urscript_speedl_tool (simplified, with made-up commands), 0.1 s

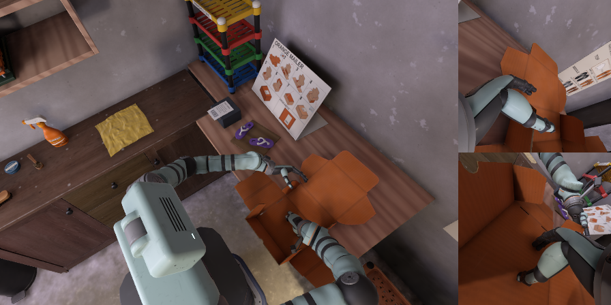R 120 1106 337, 0 100 1, -39 -1 92, 57, tips 12 4 104, 17 73 105, 3 74 105. L 155 1034 495, 53 5 -85, -79 -34 -51, 70, tips 13 1 105, 18 -80 106, 3 -83 105. Base. Camera 1941, -10 84 54, 99 12 0

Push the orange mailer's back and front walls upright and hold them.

right: speedl(in_tool([0.000, 0.000, 0.000, 0.00, 0.00, 0.00]), a=5)
right: rq_move(66)
right: set_thumb([0.000, 0.000, 0.000])
right: set_index([0.000, 0.000, 0.000])
right: set_middle([0.000, 0.000, 0.000])
left: speedl(in_tool([-0.013, 0.089, -0.003, 0.00, 0.00, 0.00]), a=5)
left: rq_move(66)
left: set_thumb([0.000, -0.103, 0.003])
left: set_index([-0.001, 0.057, -0.002])
left: set_middle([0.000, 0.035, -0.002])
set_base([0.000, 0.000, 0.00])
